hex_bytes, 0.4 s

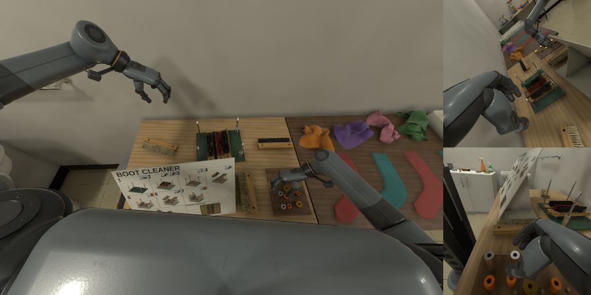R 266 676 160, -17 85 -50, -95 0 32, 40, tips 17 18 124, 26 74 125, 6 75 125, -13 41 66. L -246 401 444, 0 100 0, -99 0 -12, 44, tips 17 -16 123, 26 -77 125, 6 -77 124, -13 -40 66. Base. Head 4 60. Camera 741, 0 87 50, 100 0 0

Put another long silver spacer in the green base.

7A980888E800800800BE180184F8017F577F80180079A8008008008008008008008008008008A1800800800800800800800800800800800800800800800800800
